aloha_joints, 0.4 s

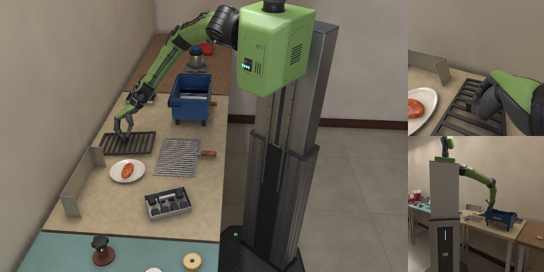R joints -44 63 73 9 117, 278 -561 59, 32 39 -86, 69 -72 -8, 7, tips 12 37 123, 18 58 123, 4 59 124, -12 59 121. Torso joints 878. Base. Camera 926 596 945, -57 -58 -57, -71 71 -1
[-0.771, 1.092, 1.276, 0.158, 2.044, 0.07, 0.012, 0.037, 0.123, 0.018, 0.058, 0.123, 0.004, 0.059, 0.124, -0.012, 0.059, 0.121, 0.878, 0.000, 0.000, 0.000]

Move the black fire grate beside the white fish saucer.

[-0.832, 1.191, 1.559, -0.221, 2.250, 0.00, 0.020, 0.065, 0.110, 0.020, 0.039, 0.116, 0.005, 0.051, 0.121, -0.012, 0.055, 0.120, 0.882, 0.000, 0.000, 0.000]
